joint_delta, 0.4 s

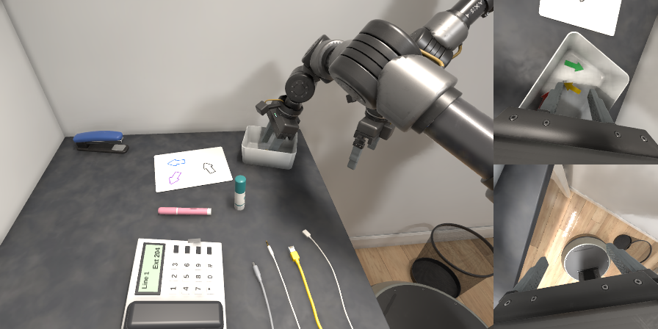R joints 130 -10 -131 103 -35 29 -157, 457 14 61, 0 0 -100, 0 -100 0, 110. L joints 109 1 -129 66 -66 15 32, 681 146 37, 25 19 -95, 82 -56 11, 48. Torso joints 565. Camera 287 687 545, 49 -57 -66, -73 -68 4

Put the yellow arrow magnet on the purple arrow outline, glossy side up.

L511501492556504437348500
